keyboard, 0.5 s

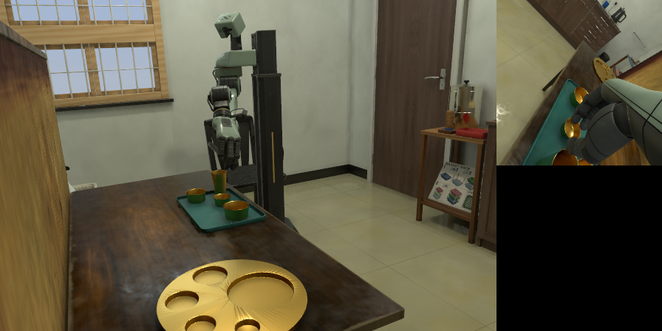R -88 334 1311, -16 99 -6, 31 0 -95, 24, tips 20 35 148, 31 77 150, 8 77 150, -13 48 79. Base. Camera 1185, -1 25 97, 100 5 0

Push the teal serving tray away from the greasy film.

> d69 f41 q6
